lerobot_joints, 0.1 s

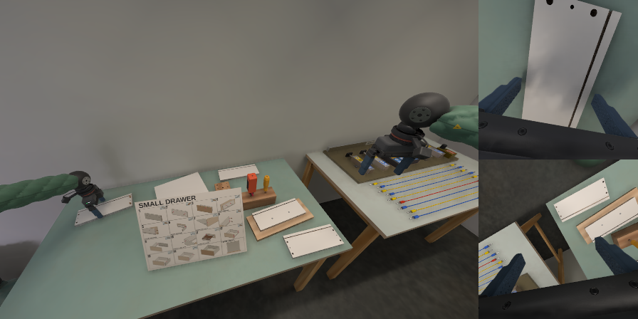R joints 99 85 -92 126 -86 95 -138, 561 -473 422, 0 0 -100, 1 100 0, 110. L joints 70 71 -102 75 91 -58 -58, 703 746 30, 0 0 -100, 89 46 0, 110. Torso joints 829. Base. Camera 147 1 801, 78 0 -62, 0 -100 0
{"right_j1.pos": 98.5, "right_j2.pos": 84.7, "right_j3.pos": -92.1, "right_j4.pos": 126.4, "right_j5.pos": -85.8, "right_j6.pos": 94.5, "right_j7.pos": -137.9, "right_grip.pos": 100, "left_j1.pos": 70.3, "left_j2.pos": 71.0, "left_j3.pos": -101.8, "left_j4.pos": 75.3, "left_j5.pos": 91.5, "left_j6.pos": -58.3, "left_j7.pos": -58.2, "left_grip.pos": 100, "t1.pos": 829.4, "forward.pos": 0.0, "left.pos": 0.0, "turn_left.pos": 0.0}

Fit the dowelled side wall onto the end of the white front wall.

{"right_j1.pos": 98.5, "right_j2.pos": 84.7, "right_j3.pos": -92.1, "right_j4.pos": 126.4, "right_j5.pos": -85.8, "right_j6.pos": 94.5, "right_j7.pos": -137.9, "right_grip.pos": 100, "left_j1.pos": 69.8, "left_j2.pos": 70.7, "left_j3.pos": -101.8, "left_j4.pos": 74.8, "left_j5.pos": 91.6, "left_j6.pos": -57.9, "left_j7.pos": -58.3, "left_grip.pos": 100, "t1.pos": 829.4, "forward.pos": 0.0, "left.pos": 0.0, "turn_left.pos": 0.0}
